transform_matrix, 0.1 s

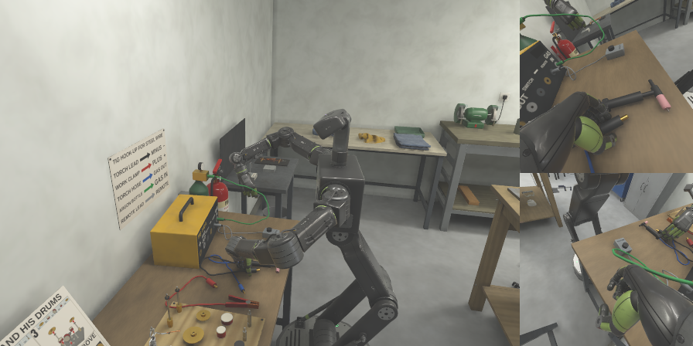R 416 -321 116, -19 -37 -91, -47 85 -25, 15, tips 17 26 107, 17 69 108, 6 43 74, -10 40 66, -21 39 60. L 365 189 17, -20 -5 -98, -23 97 -1, 28, tips 15 -25 124, 21 -67 126, 4 -69 125, -12 -70 122, -28 -71 109. Base. Camera 177 1378 947, 11 -92 -38, -99 -13 1
right matrix: -0.863 -0.470 -0.186 0.416 -0.380 0.846 -0.374 -0.321 0.333 -0.252 -0.908 0.116; gripper: 0.015; thumb: 0.017 0.026 0.107; index: 0.017 0.069 0.108; middle: 0.006 0.043 0.074; ring: -0.010 0.040 0.066; little: -0.021 0.039 0.060
left matrix: -0.951 -0.230 -0.205 0.365 -0.224 0.973 -0.054 0.189 0.212 -0.006 -0.977 0.017; gripper: 0.028; thumb: 0.015 -0.025 0.124; index: 0.021 -0.067 0.126; middle: 0.004 -0.069 0.125; ring: -0.012 -0.070 0.122; little: -0.028 -0.071 0.109
base: 0.000 0.000 0.000

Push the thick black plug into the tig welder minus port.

right matrix: -0.863 -0.470 -0.186 0.416 -0.380 0.846 -0.375 -0.321 0.334 -0.253 -0.908 0.116; thumb: 0.017 0.025 0.106
left matrix: -0.950 -0.231 -0.210 0.365 -0.226 0.973 -0.048 0.190 0.215 0.002 -0.977 0.016; gripper: 0.020; thumb: 0.015 -0.029 0.124; index: 0.021 -0.061 0.126; middle: 0.004 -0.065 0.125; ring: -0.012 -0.065 0.122; little: -0.028 -0.066 0.109
